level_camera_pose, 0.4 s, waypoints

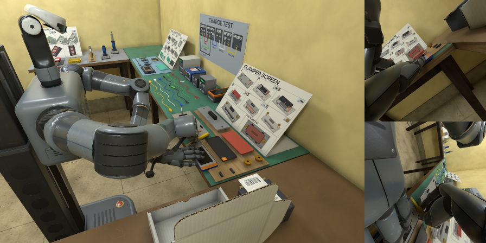R 57 561 723, 54 79 30, -49 1 87, 3, tips 17 34 123, 24 55 125, 6 53 124, -14 43 57. L 3 634 601, 34 93 13, -87 36 -34, 29, tips 57 -103 74, 33 -143 96, 6 -153 101, -22 -145 96. Base. Camera 1398, 0 55 84, 100 0 0
R514640431554579530451501587003t500500500i500500500m500500500r500500500 L501658400534593513413536466029t500500500i500500500m500500500r500500500 B500500500

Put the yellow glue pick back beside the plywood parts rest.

R515641431554578530451501587000t507534483i498478489m500485491 L501660400531594512412533465014i500501502m499509510r500502503
